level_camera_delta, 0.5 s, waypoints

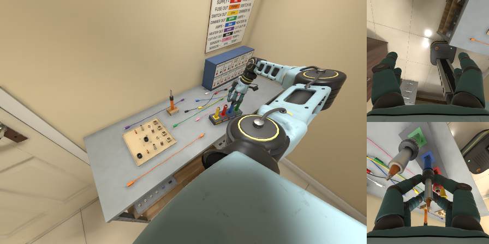R 294 482 583, -23 97 2, -6 0 -100, 17, tips 18 -16 131, 19 18 130, -19 7 128, -19 -5 127. L -433 291 -78, 0 100 0, 62 0 78, 112, tips 19 66 131, 19 -66 131, -19 -66 131, -19 66 131. Base. Head -52 50. Camera 619, 0 76 65, 100 0 0

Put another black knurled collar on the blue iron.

R503502507500553501502t500498500i500502500m500502500r500498500 L500500500 B500500500 E501500
